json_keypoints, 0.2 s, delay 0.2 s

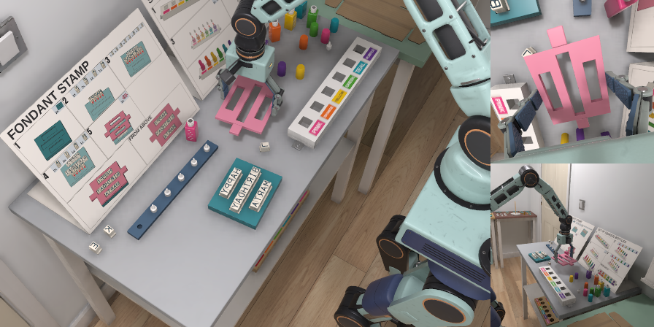R 556 -20 63, 1 -1 -100, 98 19 1, 119. Base. Camera 75 722 1156, 30 -45 -84, -83 -55 0
{"arm": {"points": [555.1, -19.1, 182.5, 487.7, -33.3, 62.1, 624.1, -6.6, 62.9]}, "base": [0.0, 0.0, 0.000]}

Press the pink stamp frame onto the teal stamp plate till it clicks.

{"arm": {"points": [501.5, 69.7, 187.9, 437.2, 58.3, 67.8, 566.3, 80.2, 68.0]}, "base": [-0.2, -0.1, 0.000]}
